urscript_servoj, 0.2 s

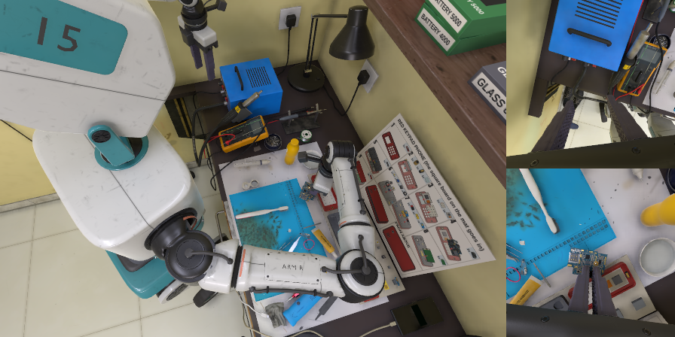R joints 87 50 -96 98 89 -82 -69, 474 -254 58, -2 3 -100, 90 44 -1, 6. L joints 126 53 -109 106 113 -94 50, 423 259 250, 0 0 -100, 0 -100 0, 60. Torso joints 305. Base. Camera 82 -364 898, 31 33 -89, 75 -66 2
servoj([1.5234, 0.8780, -1.6679, 1.7025, 1.5545, -1.4358, -1.2004]) # right
rq_move(242) # right
servoj([2.1968, 0.9227, -1.9097, 1.8509, 1.9688, -1.6363, 0.8761]) # left
rq_move(135) # left
set_torso([0.305])
set_base([0.000, 0.000, 0.0000])

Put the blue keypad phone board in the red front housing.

servoj([1.5159, 0.8512, -1.6528, 1.5636, 1.5667, -1.4545, -1.6359]) # right
rq_move(247) # right
set_base([0.000, 0.000, -0.0004])
